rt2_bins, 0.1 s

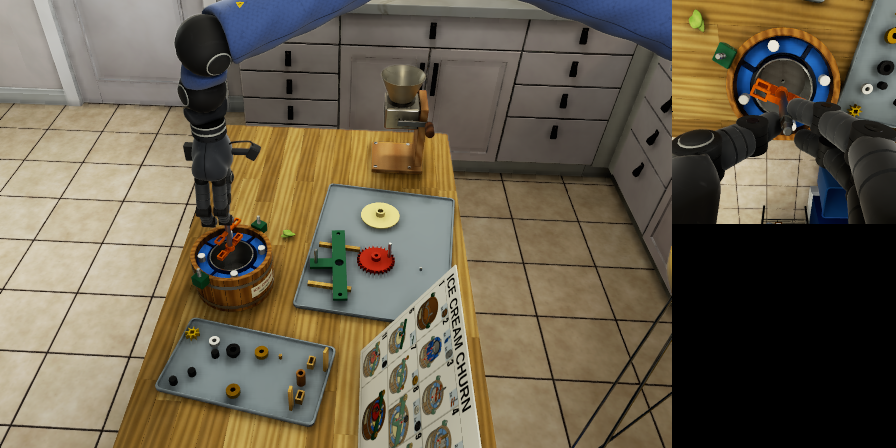R 961 -166 202, 0 1 -100, -13 99 1, 6, tips 0 -12 176, 15 12 178, -15 21 178. Base. Camera 581 627 947, 14 -73 -67, -98 -20 1

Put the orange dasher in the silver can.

0 128 128 128 128 128 128 255 128 128 128 128 128 128 128 128 128 128 128 128
